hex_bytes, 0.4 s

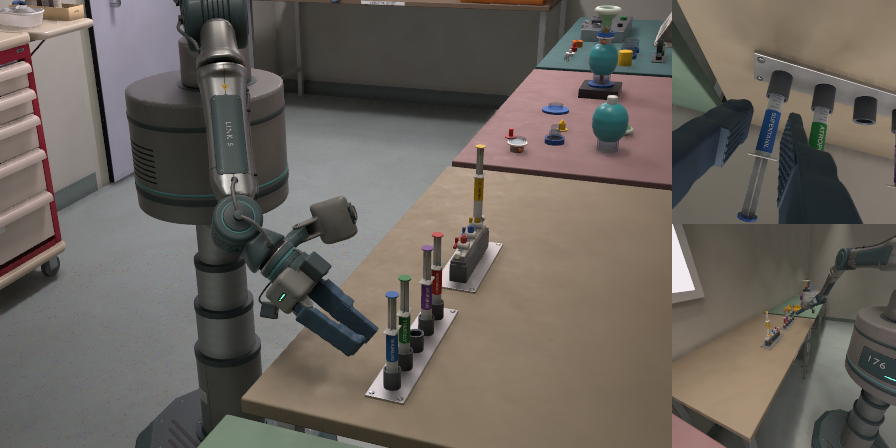R 25 641 1090, 75 59 -30, 39 -2 92, 28. Base. Camera 720, -1 39 92, 100 3 0

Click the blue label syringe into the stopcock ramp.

7F380D813800800800B0A800800800
